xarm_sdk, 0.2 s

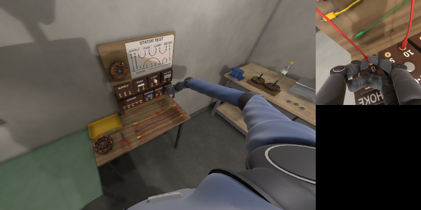R 1003 -453 134, 65 13 -75, 20 92 33, 0, tips 0 -11 173, 15 9 174, -15 -25 119. Base. Head -20 45. Camera 134 -37 931, 66 -23 -72, -34 -94 0
arm.set_servo_cartesian([1003.2, -453.2, 134.4, 156.0, 34.8, 153.4])
arm.set_gripper_position(0)
arm.move_thumb(0.0, -10.5, 173.3)
arm.move_index(15.2, 9.1, 173.6)
arm.move_middle(-15.2, -25.2, 119.5)
base.move(0.0, 0.0, 0.0)
head.move(-19.6, 45.4)

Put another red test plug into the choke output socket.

arm.set_servo_cartesian([1008.0, -452.4, 135.5, 155.9, 34.9, 153.3])
arm.move_thumb(0.0, 7.0, 162.9)
arm.move_index(15.2, -10.6, 163.1)
arm.move_middle(-15.2, -25.3, 120.0)
